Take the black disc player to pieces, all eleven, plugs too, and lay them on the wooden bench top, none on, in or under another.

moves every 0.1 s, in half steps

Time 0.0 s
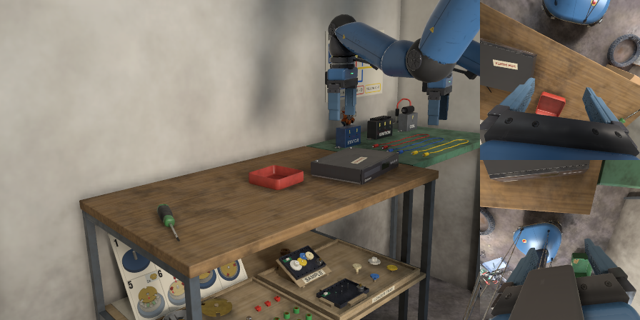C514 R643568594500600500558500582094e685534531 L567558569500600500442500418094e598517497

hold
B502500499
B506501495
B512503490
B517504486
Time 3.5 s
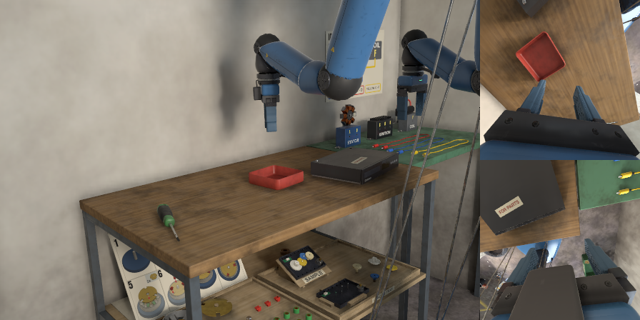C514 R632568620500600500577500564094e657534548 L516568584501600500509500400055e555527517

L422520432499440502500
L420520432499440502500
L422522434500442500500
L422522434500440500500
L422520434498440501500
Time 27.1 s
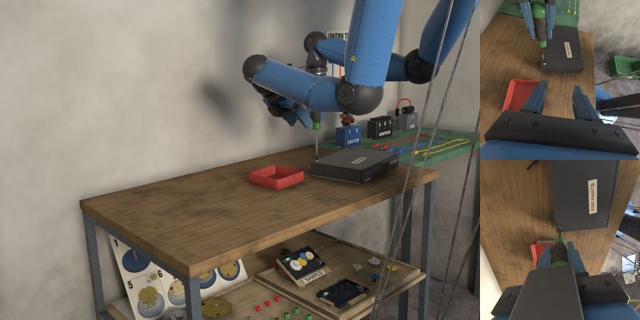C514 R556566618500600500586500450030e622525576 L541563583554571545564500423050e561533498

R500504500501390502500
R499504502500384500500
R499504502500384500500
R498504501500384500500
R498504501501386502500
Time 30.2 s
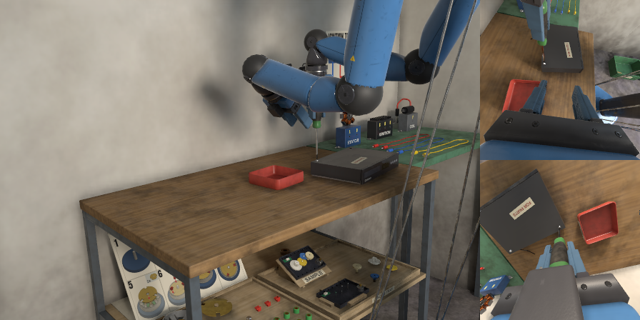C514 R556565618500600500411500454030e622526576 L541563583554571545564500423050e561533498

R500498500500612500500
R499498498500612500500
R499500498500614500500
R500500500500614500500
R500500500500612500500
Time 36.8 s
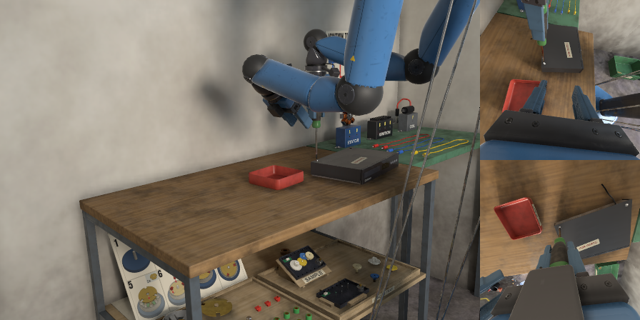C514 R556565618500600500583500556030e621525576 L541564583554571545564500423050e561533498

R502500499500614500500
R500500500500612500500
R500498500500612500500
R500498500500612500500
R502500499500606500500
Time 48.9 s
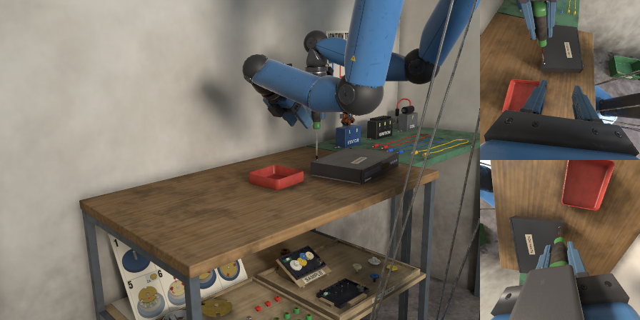C514 R556566618500600500406500533030e621525576 L541563583554571545564500423050e561533498

R500504500500394500500
R500504500500394500500
R502504499501394502500
R502504499501394502500
R500504500500402500500
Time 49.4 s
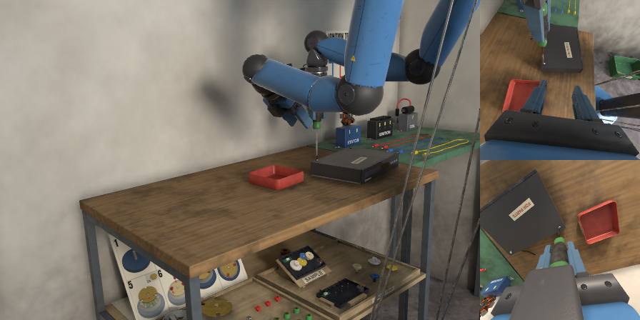C514 R556566618500600500420500440030e622526576 L541563583554571545564500423050e561533498

R500504500500438500500
hold
hold
hold
R500482500
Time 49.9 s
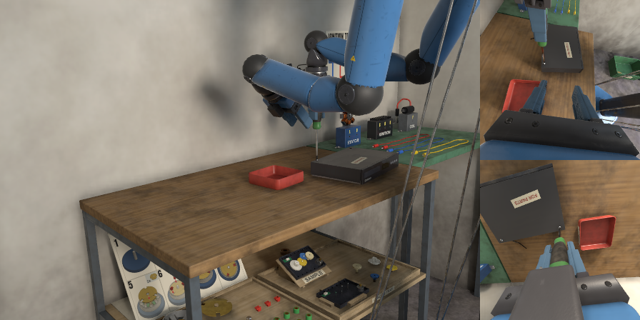C514 R557565618500600500432500426030e622526576 L541563583554571545564500423050e561533498

R501462502500504500500
R504464507500524500500
R509480510500548500500
R514490515501570502500
R518496520501586502500
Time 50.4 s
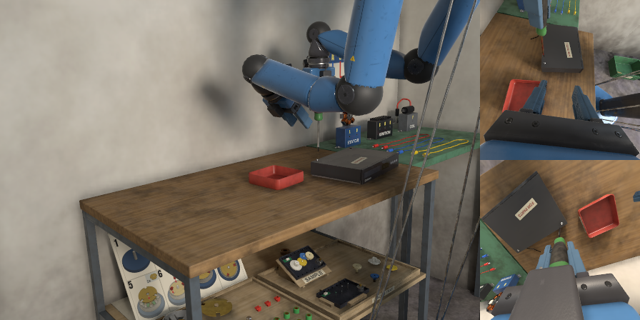C514 R559559621499600501408499461030e622525577 L541563583554571545564500423050e561533498

R520500521500594500500
R521500523500598500500
R520500521500598500500
R520500521500598500500
R520498521500598500500
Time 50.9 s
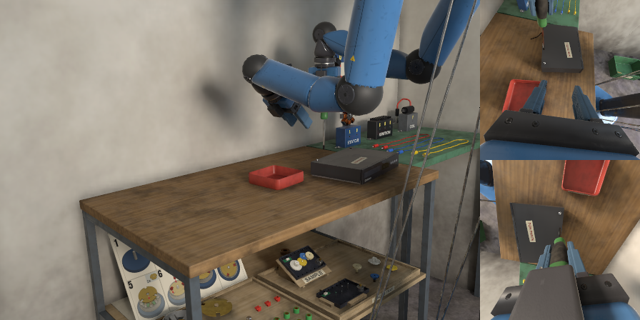C514 R564559627499600501414499551030e624526579 L541564583554571545564500423050e561533498

R520498521501596502500
R520500521501598502500
R520500521498598501500
R518498522498598501500
R518498522500598500500
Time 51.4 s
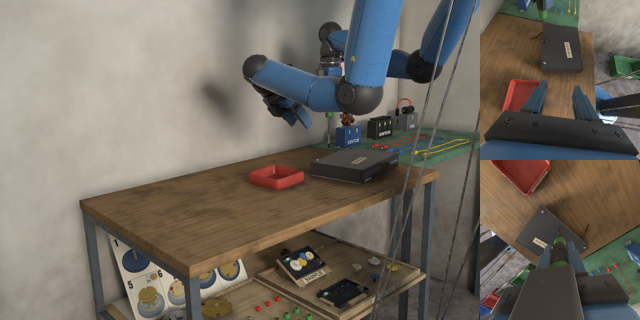C514 R569559633499600501490499599030e626526581 L541564583554571545564500423050e561533498

R520500521500598500500
R520498521498598501500
R520498521498598501500
R520498521500596500500
R520500521500596500500
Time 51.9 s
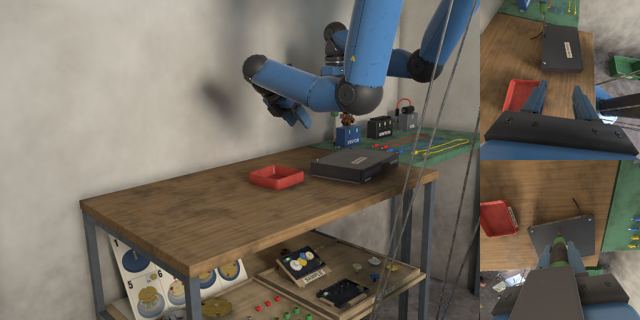C514 R575559639500600501574500568030e627525583 L541564583554571545564500423050e561533498

R520500521500598500500
R520498521500598500500
R518498522500598500500
R518498522500598500500
R520498521500598500500
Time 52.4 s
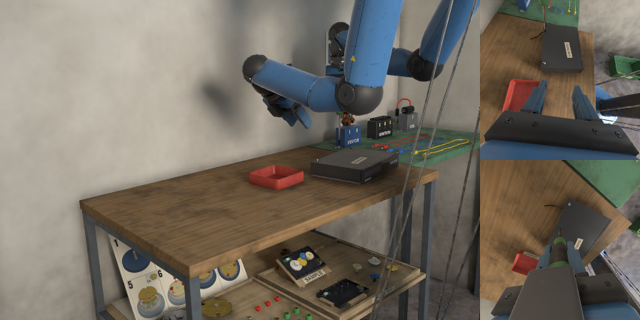C514 R580559645500600500598500481030e629525586 L541564583554571545564500423050e561533498

R520498521500598500500
R520500521500598500500
R520500521500598500500
R520498520500598500500
R520498521502598499500
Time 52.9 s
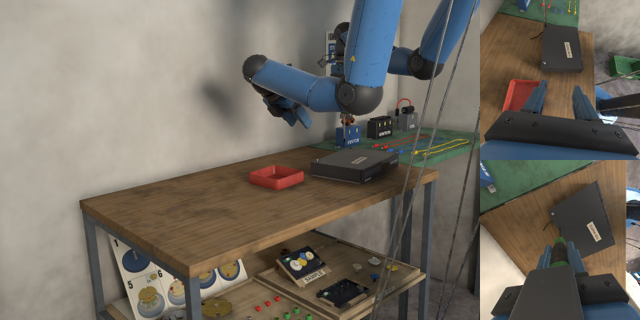C514 R585559651500600500550500414030e630524589 L541564583554571545564500423050e561533498

R518498522502598499500
R518498522500598500500
R520500521500598500500
R520500521500596500500
R518498522502592499500
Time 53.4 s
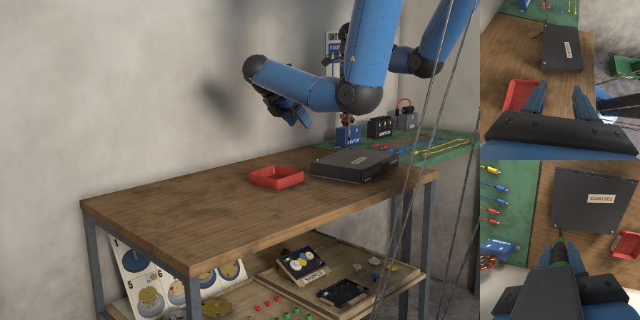C514 R591559657500600500461500408030e631523592 L541564583554571545564500423050e561533498

R515498517502574499500
R511498510500552500500
R505498505500530500500
R502498501500514500500
hold
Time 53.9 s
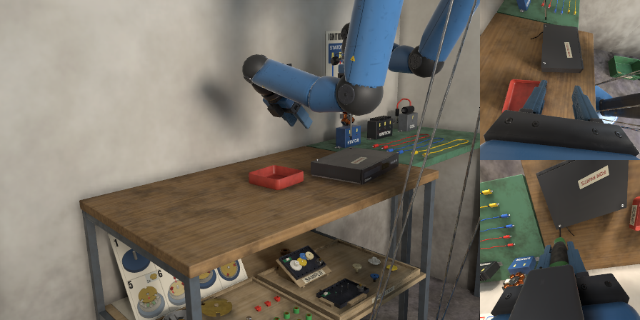C514 R593559660500600500425500434030e632523593 L541564583554571545564500423050e561533498

hold
R500500500500500500500
hold
hold
hold
R500510500500504500500
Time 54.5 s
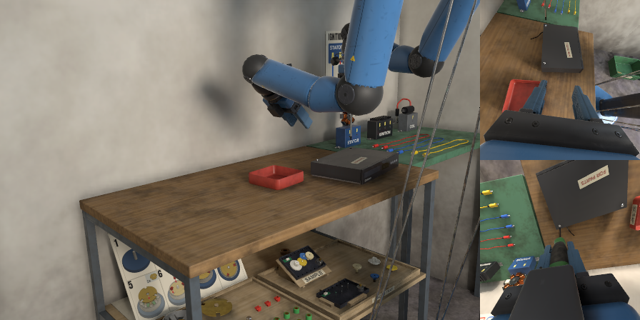C514 R593560660500600500425500434030e632522594 L541564583554571545564500423050e561533498

R500520500500506500500
R500522500
R500518500
R500514500
R502510499
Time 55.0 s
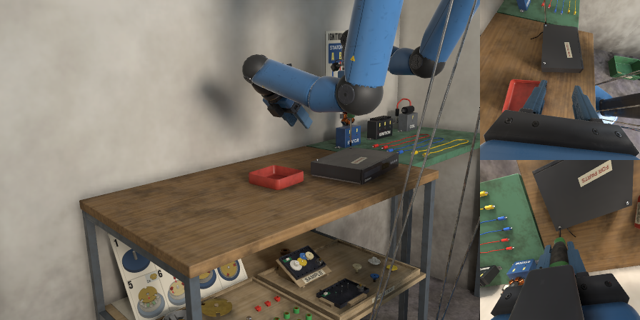C514 R593565660500600500423500436030e632523593 L541564583554571545564500423050e561533498

R502506499
R500506500
R500506500
R500506500
hold
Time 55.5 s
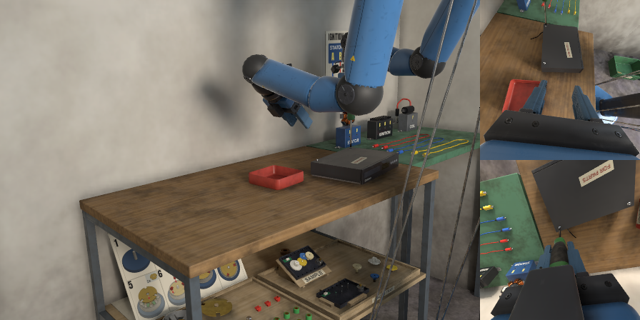C514 R593566660500600500423500436030e633523593 L541563583554571545564500423050e561533498

hold
R500504500500454500500
R500506500500406500500
R500506500500388500500
R502506499500388500500
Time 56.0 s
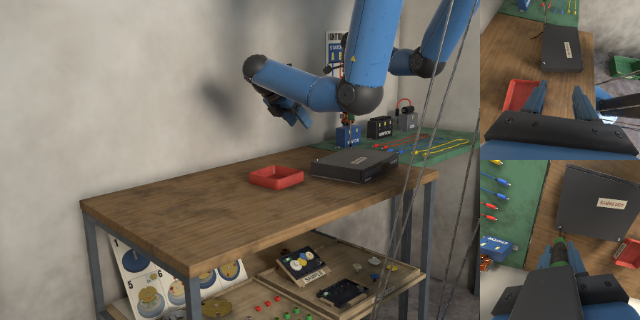C514 R593566660500600500479500402030e633523593 L541563583554571545564500423050e561533498

R502508501500388500500
R501508502500388500500
R501508502500386500500
R501508502500386500500
R501508502500388500500
